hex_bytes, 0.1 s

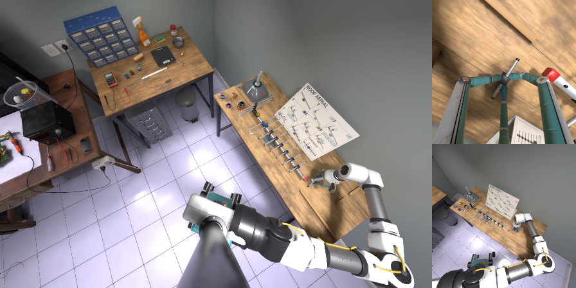R 626 1008 138, 0 100 0, -59 0 81, 19, tips 0 -13 198, 16 9 199, -14 9 199. Base. Camera 1035, -1 93 36, 100 1 0

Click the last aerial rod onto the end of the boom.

800800800800800800E55800800800800800800800800800800800800
